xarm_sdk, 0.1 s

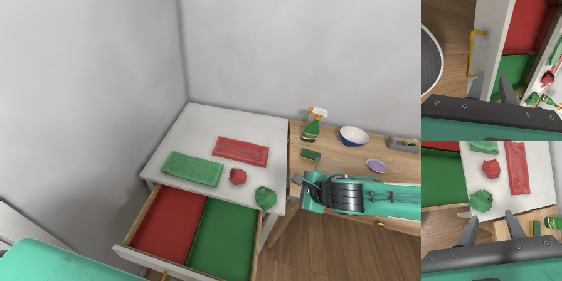R 565 -145 998, 50 38 -78, 84 -1 54, 50. L 219 182 784, 67 -1 -74, 74 2 67, 29. Base. Head 16 44. Camera 131 21 1586, 69 20 -69, 28 -96 0
right.set_servo_cartesian([564.8, -144.7, 998.2, 145.4, -18.7, 101.9])
right.set_gripper_position(386)
left.set_servo_cartesian([219.4, 181.5, 784.2, 138.0, 1.2, 90.3])
left.set_gripper_position(222)
base.move(0.0, 0.0, 0.0)
head.move(16.0, 44.0)

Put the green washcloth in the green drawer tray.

right.set_servo_cartesian([564.6, -144.7, 998.3, 145.4, -18.7, 101.9])
left.set_servo_cartesian([238.5, 181.9, 794.0, 138.6, 1.3, 90.3])
left.set_gripper_position(446)
base.move(-0.2, 0.0, 0.0)
head.move(16.1, 44.0)
